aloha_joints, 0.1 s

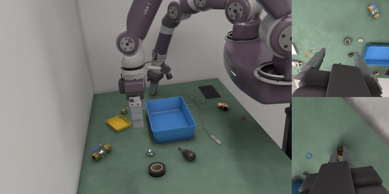R joints 45 77 20 55 19 14 -33, 437 -545 827, 23 -12 -97, -49 -87 -1, 18. L joints -5 27 21 101 0 31 5, 442 154 1071, 0 0 -100, 0 -100 0, 94. Torso joints 866. Base. Camera 349 881 1476, 8 -90 -43, -99 -5 -10
[-0.088, 0.474, 0.371, 1.760, 0.000, 0.537, 0.087, 1.00, 0.790, 1.349, 0.356, 0.961, 0.327, 0.237, -0.581, 0.19, 0.866, 0.000, 0.000, 0.000]

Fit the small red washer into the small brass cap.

[-0.088, 0.474, 0.370, 1.760, 0.000, 0.538, 0.088, 1.00, 0.786, 1.355, 0.352, 0.959, 0.320, 0.238, -0.571, 0.40, 0.866, 0.000, 0.000, 0.000]
